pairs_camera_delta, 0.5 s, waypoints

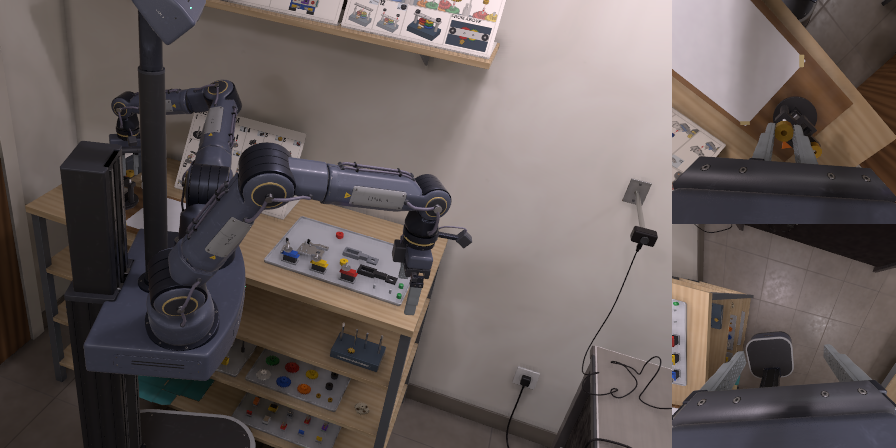R 147 137 1299, -13 84 52, 1 53 -85, 110. L -658 -170 2010, -12 85 52, -94 7 -34, 24. Base. Camera 1136, 13 -84 -52

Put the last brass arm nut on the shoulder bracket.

R: position x=+1 y=+1 z=+0 rotation rx=+0.0 ry=+0.1 rz=+0.0 | L: position x=-2 y=+5 z=+3 rotation rx=+0.2 ry=-0.1 rz=+0.2 grip=-10 | base forward=+0 left=+0 turn_left=-0.1
